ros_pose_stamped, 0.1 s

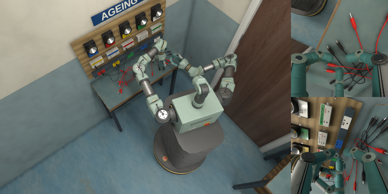R 574 -83 934, 89 45 0, -11 22 -97, 22, tips 0 -19 146, 16 9 147, -17 9 146. L 573 32 889, 0 0 -100, 20 98 0, 30, tips 0 22 133, 20 -12 133, -20 -12 133. Base. Camera -379 426 2298, 44 -11 -89, -31 -95 -3
right_pose: {position: {x: 0.5738, y: -0.0832, z: 0.9344}, orientation: {x: -0.552, y: 0.440, z: -0.294, w: 0.644}}
right_gripper: {position: 0.0218}
right_thumb: {thumb_x: 0.0000, thumb_y: -0.0189, thumb_z: 0.1462}
right_index: {index_x: 0.0164, index_y: 0.0091, index_z: 0.1465}
right_middle: {middle_x: -0.0166, middle_y: 0.0094, middle_z: 0.1464}
left_pose: {position: {x: 0.5728, y: 0.0315, z: 0.8895}, orientation: {x: 0.099, y: 0.995, z: 0.000, w: 0.001}}
left_gripper: {position: 0.0299}
left_thumb: {thumb_x: 0.0000, thumb_y: 0.0224, thumb_z: 0.1327}
left_index: {index_x: 0.0199, index_y: -0.0115, index_z: 0.1328}
left_middle: {middle_x: -0.0203, middle_y: -0.0115, middle_z: 0.1327}
base: {forward: 0.0000, left: 0.0000, turn_left: 0.000}

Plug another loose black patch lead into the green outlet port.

right_pose: {position: {x: 0.5739, y: -0.0833, z: 0.9344}, orientation: {x: -0.552, y: 0.440, z: -0.294, w: 0.644}}
right_gripper: {position: 0.0219}
right_thumb: {thumb_x: 0.0000, thumb_y: -0.0190, thumb_z: 0.1462}
right_index: {index_x: 0.0161, index_y: 0.0092, index_z: 0.1463}
right_middle: {middle_x: -0.0166, middle_y: 0.0095, middle_z: 0.1464}
left_pose: {position: {x: 0.5716, y: 0.0306, z: 0.8699}, orientation: {x: 0.091, y: 0.996, z: 0.001, w: 0.000}}
left_thumb: {thumb_x: 0.0000, thumb_y: 0.0228, thumb_z: 0.1319}
left_index: {index_x: 0.0196, index_y: -0.0118, index_z: 0.1331}
left_middle: {middle_x: -0.0201, middle_y: -0.0113, middle_z: 0.1326}
